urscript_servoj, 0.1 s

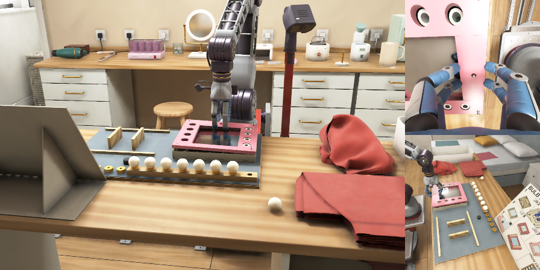R joints 11 -21 142 -1 58 170, 544 -46 859, 1 -1 -100, -100 1 -1, 42, tips 18 -29 146, 18 29 145, -18 29 146, -18 -29 146. Torso joints 180. Base. Camera 1786 86 1314, -92 -15 -37, -15 99 -2
servoj([0.1890, -0.3677, 2.4809, -0.0127, 1.0186, 2.9684])
rq_move(169)
set_thumb([0.018, -0.029, 0.146])
set_index([0.018, 0.029, 0.145])
set_middle([-0.018, 0.029, 0.146])
set_ring([-0.018, -0.029, 0.146])
set_torso([0.180])
set_base([0.000, 0.000, 0.0000])

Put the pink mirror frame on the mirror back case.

servoj([0.1954, -0.3780, 2.4671, -0.0053, 1.0410, 2.9564])
rq_move(200)
set_thumb([0.018, -0.005, 0.138])
set_index([0.019, -0.005, 0.133])
set_middle([-0.017, -0.004, 0.134])
set_ring([-0.017, 0.005, 0.132])
